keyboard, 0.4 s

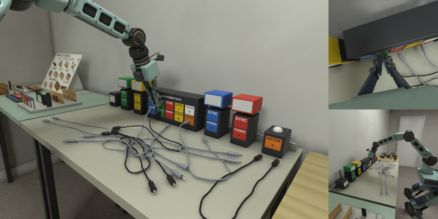R -30 217 889, 28 90 32, 74 0 -67, 10. Base. Camera 312, 0 27 96, 100 -2 0

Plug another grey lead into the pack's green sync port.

> d5 r1 w6 x10
